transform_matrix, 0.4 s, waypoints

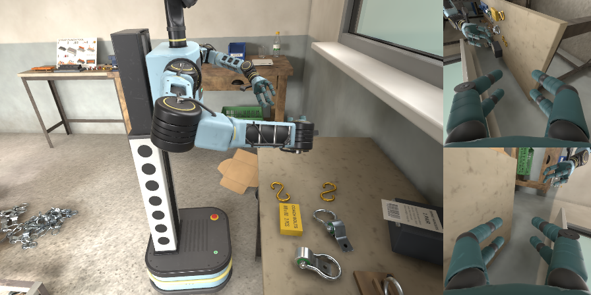R 436 -243 948, 30 86 -42, -5 45 89, 45, tips 18 -30 131, 19 31 131, -19 30 131, -19 -31 131. L 416 111 946, 30 -85 -43, 6 47 -88, 45, tips 19 30 131, 19 -31 131, -19 -30 131, -19 30 131. Base. Camera 163 -985 1327, 3 87 -49, 100 -5 -4
right matrix: -0.954 -0.052 0.296 0.436 0.242 0.450 0.860 -0.243 -0.178 0.892 -0.416 0.948; gripper: 0.045; thumb: 0.018 -0.030 0.131; index: 0.019 0.031 0.131; middle: -0.019 0.030 0.131; ring: -0.019 -0.031 0.131
left matrix: -0.951 0.058 0.303 0.416 -0.243 0.466 -0.851 0.111 -0.190 -0.883 -0.429 0.946; gripper: 0.045; thumb: 0.019 0.030 0.131; index: 0.019 -0.031 0.131; middle: -0.019 -0.030 0.131; ring: -0.019 0.030 0.131
base: 0.000 0.000 0.000

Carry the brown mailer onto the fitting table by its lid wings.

right matrix: -0.954 -0.052 0.297 0.436 0.243 0.451 0.859 -0.241 -0.178 0.891 -0.418 0.948; thumb: 0.018 -0.030 0.130; middle: -0.019 0.031 0.131
left matrix: -0.951 0.058 0.303 0.416 -0.243 0.465 -0.851 0.113 -0.190 -0.883 -0.428 0.946; middle: -0.019 -0.031 0.131; ring: -0.019 0.031 0.131
base: -0.039 0.082 0.052
